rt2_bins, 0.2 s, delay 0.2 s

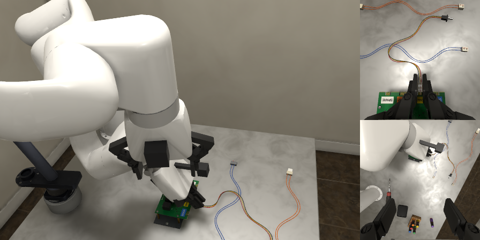R 381 -148 327, -3 15 -99, 99 14 -1, 89. L 400 -9 58, 57 -9 -82, -15 -99 0, 9. Camera 500 -514 728, -17 77 -61, 98 15 -10

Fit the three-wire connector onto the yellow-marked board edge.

0 128 128 128 128 128 128 0 125 128 127 128 128 128 255
